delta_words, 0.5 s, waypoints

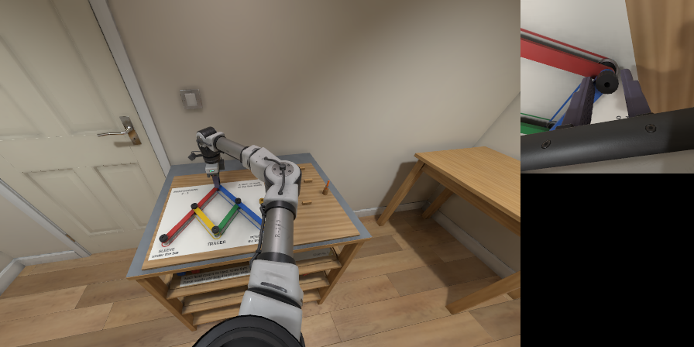R -196 518 595, 0 100 0, -12 0 99, 33. Base. Camera 1373, 0 62 79, 100 0 0

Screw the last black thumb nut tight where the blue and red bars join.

R right 0 ccw 67 B500500500
